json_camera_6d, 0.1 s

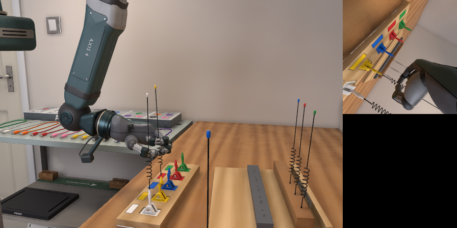R -18 84 711, 58 39 -72, 80 -12 58, 0, tips 18 35 106, 19 55 108, 7 45 63. Base. Camera 342, -1 -98 -19
{"arm": {"position": [-0.018, 0.084, 0.711], "rotation": [-0.143, 0.913, 0.381, 0.804, -0.117, 0.582], "gripper": 0.000, "thumb": [0.018, 0.035, 0.106], "index": [0.019, 0.055, 0.108], "middle": [0.007, 0.045, 0.063]}, "base": [0.000, 0.000, 0.000]}

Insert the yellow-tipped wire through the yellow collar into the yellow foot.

{"arm": {"position": [-0.017, 0.081, 0.709], "rotation": [-0.160, 0.904, 0.397, 0.804, -0.113, 0.583], "gripper": 0.000, "thumb": [0.018, 0.041, 0.103], "index": [0.020, 0.048, 0.104], "middle": [0.007, 0.045, 0.063]}, "base": [0.000, 0.000, 0.000]}
